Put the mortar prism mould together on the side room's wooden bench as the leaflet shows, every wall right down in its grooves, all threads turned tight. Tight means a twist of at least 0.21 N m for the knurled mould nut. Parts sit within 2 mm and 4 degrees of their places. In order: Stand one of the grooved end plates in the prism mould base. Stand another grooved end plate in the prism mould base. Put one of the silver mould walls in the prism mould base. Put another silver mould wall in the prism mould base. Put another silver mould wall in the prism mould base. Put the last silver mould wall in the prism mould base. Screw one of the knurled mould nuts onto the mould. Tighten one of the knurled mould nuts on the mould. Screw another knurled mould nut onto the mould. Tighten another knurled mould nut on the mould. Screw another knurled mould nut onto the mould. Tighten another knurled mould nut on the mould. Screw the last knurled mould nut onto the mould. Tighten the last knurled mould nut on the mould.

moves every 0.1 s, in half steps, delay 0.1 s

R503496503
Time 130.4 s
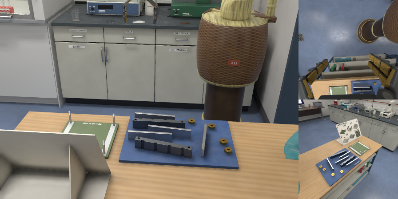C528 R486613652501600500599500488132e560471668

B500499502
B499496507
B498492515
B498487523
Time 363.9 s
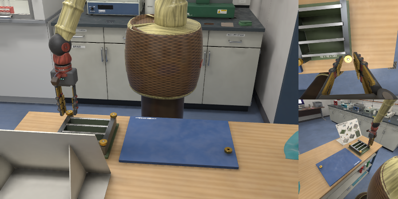C528 R415673540501600501400501492038e458518583

R503496503500388500500
R500496503500388500500
R500496503500386500500
R501496501500386500500
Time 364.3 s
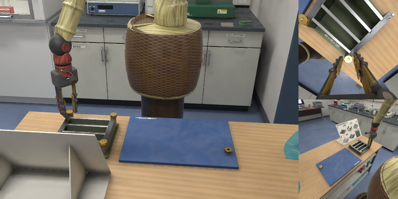C528 R414672540500600501446501416038e458518583

R503498503500388500500
R503498503500388500500
R501496501500388500500
R501496501500388500500
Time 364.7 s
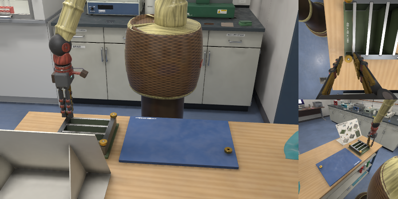C528 R414673541500600501525501403038e458518583

R501496501500386500500
R501496501500386500500
R500496500500388500500
R501496501500388500500
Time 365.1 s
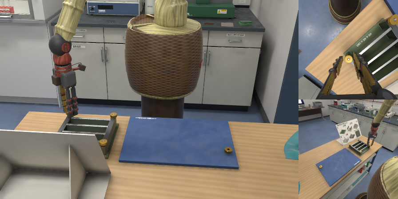C528 R414672541500600501583500444038e458518583

R503496500500388500500
R503496500500388500500
R503496500500386500500
R501496501500386500500
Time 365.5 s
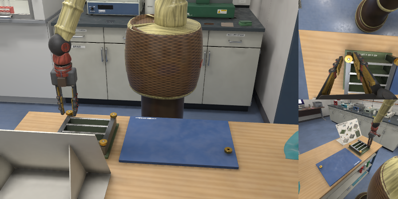C528 R414672540500600501597499522038e458518583

R503496500500388500500
R503496500500388500500
R503496500500388500500
R503496500500386500500
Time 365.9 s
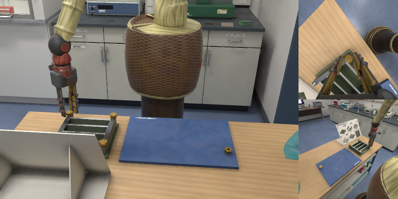C528 R414672540500600501541499591038e458518583

R504498501499386499500
R504496501499388499500
R503496503500394500462
R503496503500428500500
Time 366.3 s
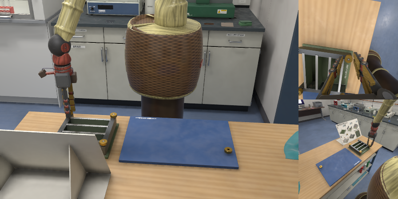C528 R414672540501600501462499592038e458518583

R504496501500466500500
hold
R501496501499506501500
R501498501499544501500
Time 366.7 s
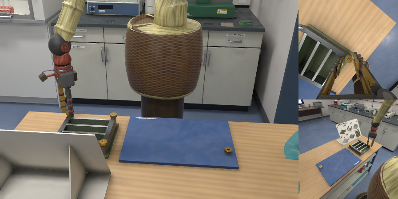C528 R414672540500600501450500587028e458518583

R501498501500584500500
R501498501500606500500
R501498501500610500500
R501498501500610500500
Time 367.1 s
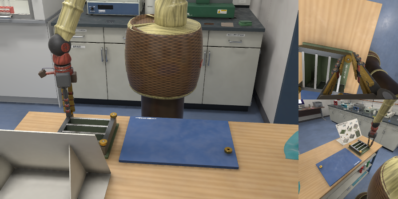C528 R414672540501600501516499599026e458518583

R501496501500610500500
R501496501500608500500
R501496501500608500500
R500496500500610500500
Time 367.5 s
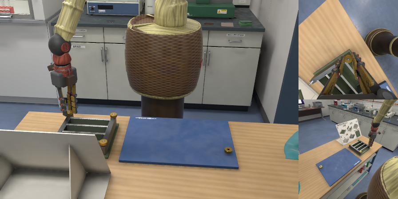C528 R414673541501600500575499566026e458518583

R500496500501610501500
R500496500501610501500
R500496500500610500500
R500496500499608501500
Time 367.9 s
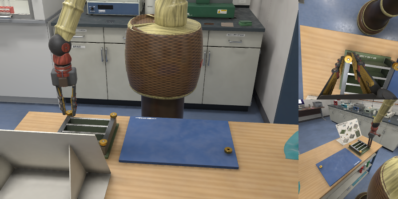C528 R415673541501600501600499491026e458518583

R501496501499610501500
R500496503499610501500
R501496501500610500500
R501496501501610501500
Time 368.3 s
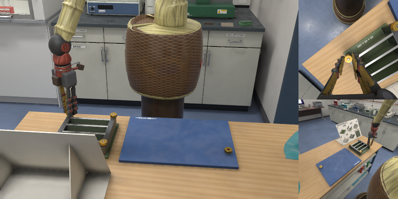C528 R415673540501600501557500418027e458518583

R501496501501612501500
R503496503499612501500
R503496503499606501500
R503496503500582500500
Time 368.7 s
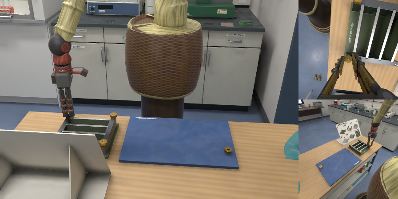C528 R415673540500600501490501400027e458518583

R501496501500556500500
R501498501500532500500
R503498503500516500500
R503496503500508500500
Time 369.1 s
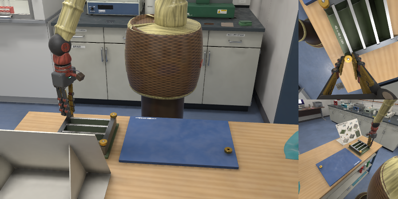C528 R415673540501600500455501411026e458518583

R501496501501506501500
hold
R501496501500504500500
hold
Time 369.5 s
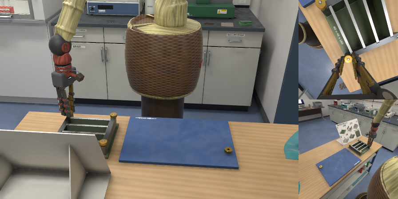C528 R415673540500600501453501412026e458518583

hold
R501496501500502500516
hold
hold
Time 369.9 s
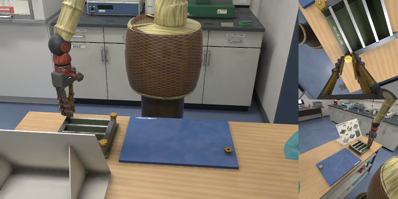C528 R415673540501600501452501412027e458518583

hold
hold
hold
hold
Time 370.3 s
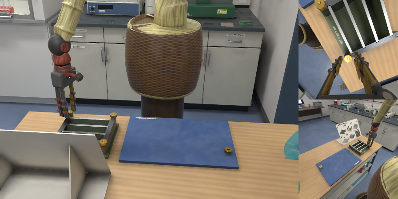C528 R414672540501600501452501412042e458518583

hold
R504484501500500503504
R510470501499496501500
R538464491500486500500
R571468480500474500500
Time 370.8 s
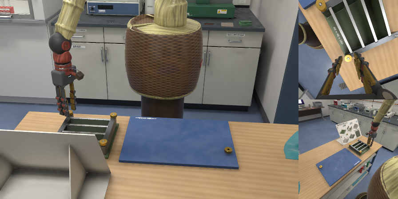C528 R416669540500600500454500411044e461514584

R597480469500466500500
R607490464500462500500
R610498464501460499500
R609498465501460499500
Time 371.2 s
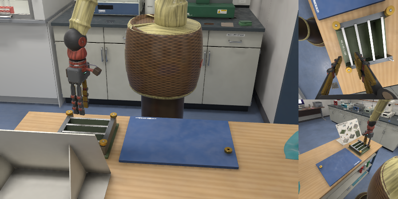C528 R438666533500600501481501402046e473509579

R609498465500462500500
R609496465499462499500
R610496464499462499500
R609498465500460497500
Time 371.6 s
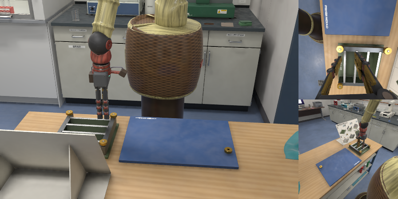C528 R461666525499600501509501400046e486506573

R610498467500460497500
R609496465500462497500
R609496465499462499500
R609498465499462499500
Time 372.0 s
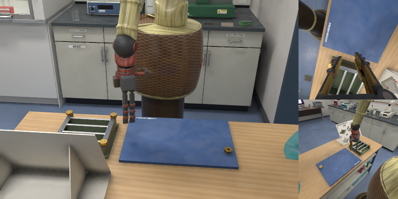C528 R481666519500600501534501406046e500506568

R609496465499460499500
R607496464500460497500
R607496464500462497500
R607498464500462497500
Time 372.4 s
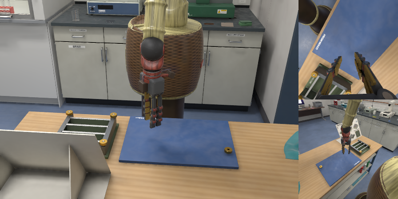C528 R504666512499600501559501419046e514507564

R606498466499462499500
R606496466499462499500
R606494466500462497500
R607496464500460497500
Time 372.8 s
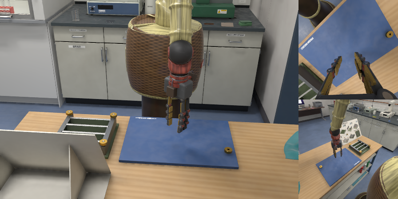C528 R527666504499600501579502439046e527509561

R606498466500460497500
R606498466499462499500
R602500467499462499500
R595506469499462499500
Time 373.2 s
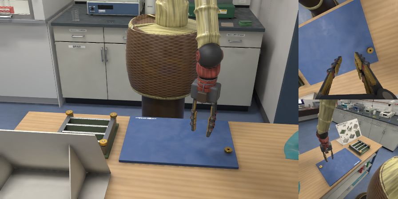C528 R550666497499600501593502464046e541514559

R582512474500462497500
R567518479498462496500
R545526486498462496500
R529526491499464499500
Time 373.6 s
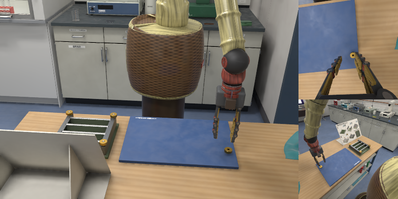C528 R567671491499600501600501495046e549521556

R513522498499474499500
R504514501499486499500
R499506501499494499500
R499498501
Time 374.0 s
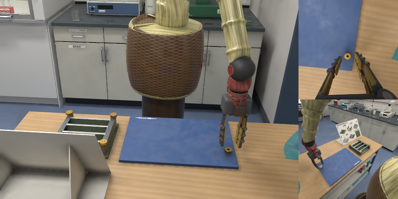C528 R569675490500600501600500508046e550525555

hold
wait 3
R497496503
R496494504
hold
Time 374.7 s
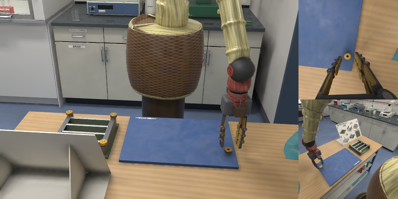C528 R569675491500600501600500508046e550524555

R497496503
hold
hold
hold
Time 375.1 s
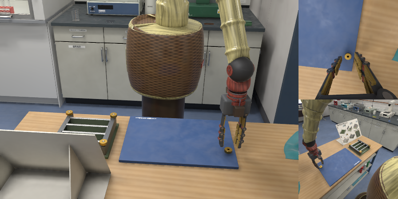C528 R569675491500600501600500508046e550524555

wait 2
R499506501
R497516500
R496524502
R497524503
